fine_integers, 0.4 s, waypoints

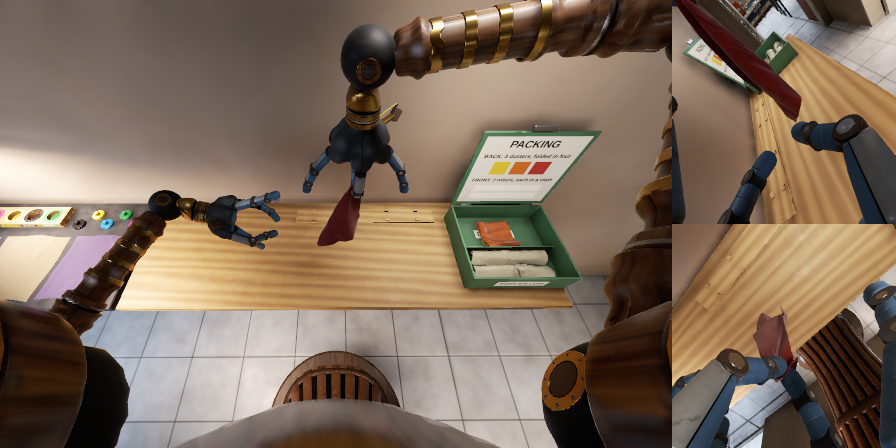R 520 -46 409, 0 0 -100, -100 0 0, 0, tips 0 -10 176, 115 0 177, 0 9 175, -115 0 177. L 533 189 226, 0 -94 -35, -100 0 0, 31, tips 0 25 179, 145 0 159, 0 -25 179, -146 0 158. Base. Head 0 56. Camera 107 2 871, 56 0 -83, 0 -100 0
52010,-4584,40858,-22170,22229,19,0,0,-951,17565,11490,-3,17718,-4,876,17470,-11518,6,17714,53260,18862,22632,14609,-14687,10241,3058,0,2480,17879,14467,-3,15885,12,-2538,17915,-14574,-6,15780,0,0,0,-11,9781

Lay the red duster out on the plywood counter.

51999,-4577,40825,-22172,22231,15,0,0,381,16714,11496,-3,17713,9,-1080,16110,-11587,5,17651,53097,18460,21916,13945,-13997,10784,3054,0,2490,17879,14630,-3,15728,13,-2479,17932,-14548,-7,15745,6,-2,1,-7,9779
